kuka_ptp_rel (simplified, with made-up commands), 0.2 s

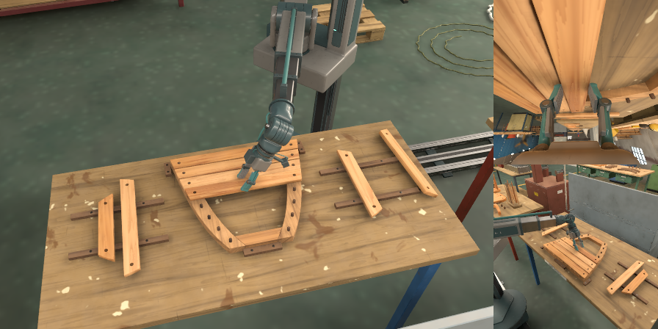R joints -28 87 93 93 -27 -78 72, 703 232 60, 36 -32 -88, 65 76 0, 45. Torso joints 599. Base. Camera 1467 807 1156, -55 -41 -73, -59 81 0

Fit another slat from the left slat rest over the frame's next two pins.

PTP_REL {A1 0.13, A2 0.04, A3 0.3, A4 0.3, A5 0.36, A6 0.05, A7 -0.41}
GRIP(60.3)
